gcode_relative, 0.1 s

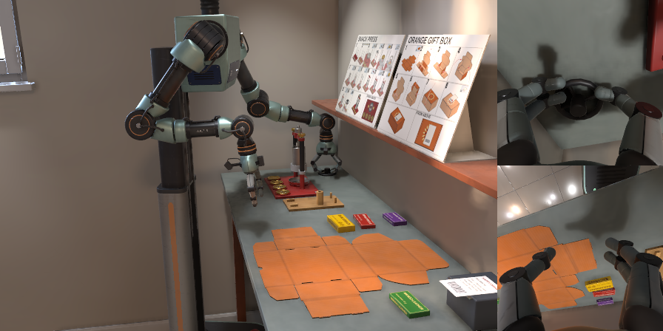R 216 -249 127, 14 0 -99, 0 100 0, 74, tips 0 -46 145, 12 45 147, -12 45 147. L 460 443 16, 0 0 -100, -99 11 0, 38, tips 0 28 129, 12 -27 131, -12 -27 130. Base. Camera 401 -1826 645, -12 96 -25, 99 12 -4

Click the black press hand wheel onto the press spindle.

T1 G91 G1 X0.0 Y0.0 Z0.0 A0.0 B0.0 C0.0 S74.4
T2 G91 G1 X0.4 Y7.5 Z0.2
